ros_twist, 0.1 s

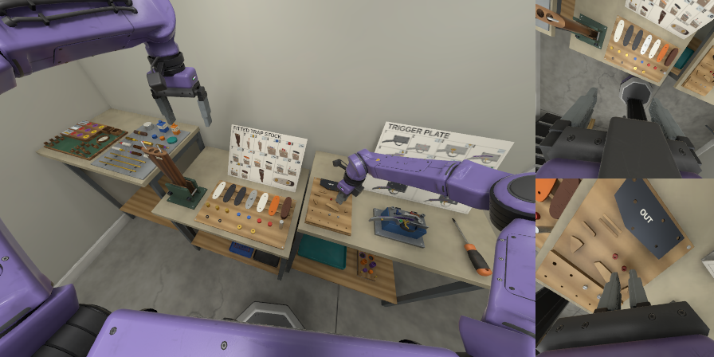R 566 -258 907, 0 0 -100, 67 -74 0, 18. L 545 263 1257, 0 0 -100, 0 -100 0, 94. Base. Camera 127 7 1529, 64 6 -77, 9 -100 0

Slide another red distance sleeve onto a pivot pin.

right_twist: {linear: {x: -0.001, y: 0.001, z: -0.031}, angular: {x: 0.00, y: 0.00, z: 0.00}}
right_gripper: {position: 0.018}
left_twist: {linear: {x: 0.000, y: 0.000, z: 0.000}, angular: {x: 0.00, y: 0.00, z: 0.00}}
left_gripper: {position: 0.094}
cmd_vel: {linear: {x: 0.000, y: 0.000}, angular: {z: 0.00}}
